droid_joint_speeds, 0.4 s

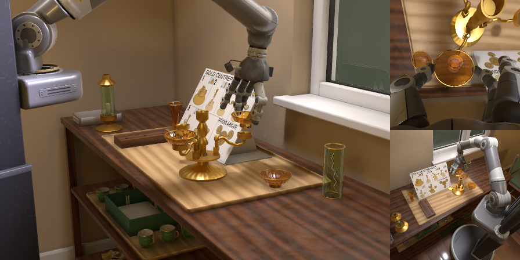R joints 40 52 12 75 -31 75 -115, 585 -330 985, -14 9 -99, 39 92 4, 88, tips 0 -59 176, 30 104 172, 0 52 178, -30 98 175. Torso joints 865. Base. Camera -715 -1387 1374, 69 68 -26, 70 -71 -1

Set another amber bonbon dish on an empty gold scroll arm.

[-0.01, 0.01, 0.01, 0.04, 0.01, -0.05, 0.02, 0.52, 0.000, 0.000, 0.000, 0.000, -0.007, 0.002, 0.000, 0.000, 0.000, 0.000, 0.000, 0.000, 0.000, 0.000, 0.000, 0.000]
